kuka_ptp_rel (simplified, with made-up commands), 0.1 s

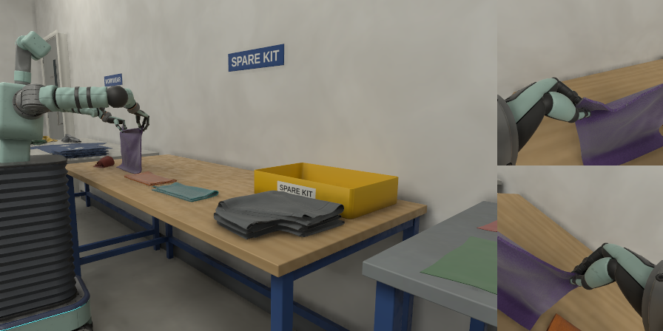R joints 89 47 -69 102 79 -79 101, 559 -27 237, 4 21 -98, 99 11 7, 0, tips 11 31 105, 18 37 104, 3 39 106. L joints 55 83 -53 118 68 -39 98, 527 214 214, 15 -63 -76, -98 -16 -5, 0, tips 13 -33 105, 19 -42 106, 2 -40 105. Torso joints 253. Base. Camera -74 -1925 349, 56 81 -16, 82 -57 0

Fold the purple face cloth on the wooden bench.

R: PTP_REL {A1 -0.58, A2 -1.13, A3 -0.06, A4 -2.47, A5 -0.85, A6 1.35, A7 -1.79}
L: PTP_REL {A1 -0.10, A2 -1.39, A3 -0.53, A4 -2.11, A5 -0.08, A6 0.83, A7 -1.63}
